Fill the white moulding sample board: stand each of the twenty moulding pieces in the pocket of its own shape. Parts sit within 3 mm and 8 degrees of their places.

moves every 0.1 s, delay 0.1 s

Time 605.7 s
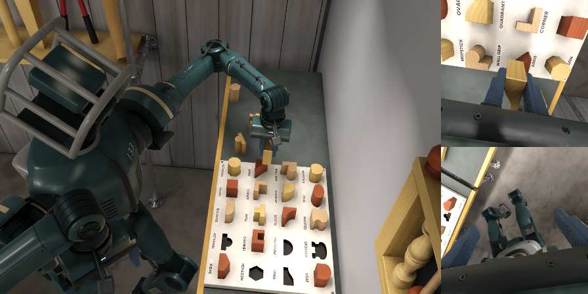C548 R451689341500600500423500437110e391659305 L539743467500600499401500516025e502702531

L508500443e541507457
L507500443499498500500e536506454
L507500443e532505452
L507501444500499500500
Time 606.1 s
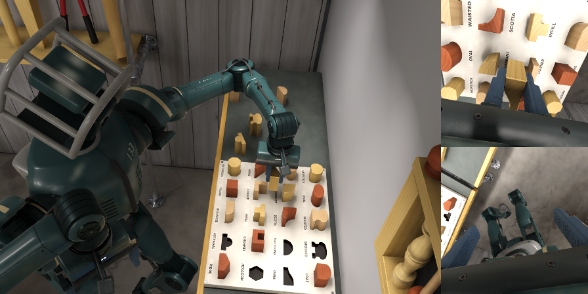C548 R451689341500600500423500437110e391659305 L542743442500600500401500514025e520706512

L508501444500499499500
L507502443
L507504444500499500500
L507506444500498500500
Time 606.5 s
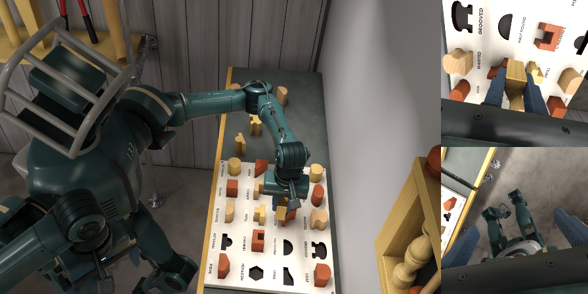C548 R451689341500600500423500437110e391659305 L545743418500600500401500513025e531707489

L507509444
L507513446499499499500
L506520453499499499500
L505526460
